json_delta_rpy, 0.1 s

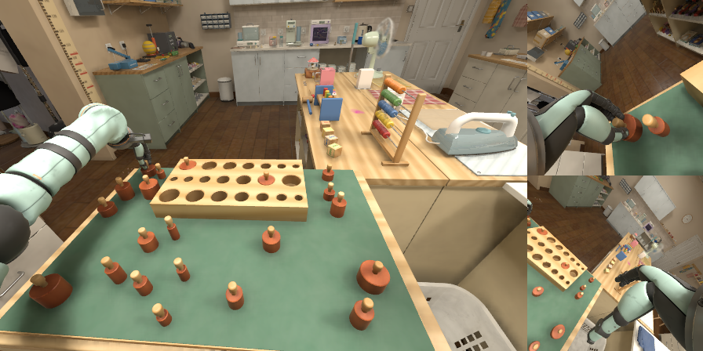R 464 -98 434, 0 0 -100, 100 0 0, 81, tips 13 -10 103, 18 89 104, 3 90 105. L 747 458 52, 0 0 -100, -93 -36 0, 13, tips 13 -26 105, 20 -51 106, 6 -52 106. Base. Head 7 20. Camera 239 13 409, 79 12 -60, 12 -99 -4

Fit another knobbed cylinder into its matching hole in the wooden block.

{"left": {"position": {"x": 0.2, "y": -0.1, "z": -0.5}, "grip": 0.00, "thumb": {"thumb_x": -0.5, "thumb_y": -1.2, "thumb_z": 0.0}, "index": {"index_x": -0.5, "index_y": 1.8, "index_z": 0.1}, "middle": {"middle_x": 0.0, "middle_y": 1.6, "middle_z": 0.1}}}
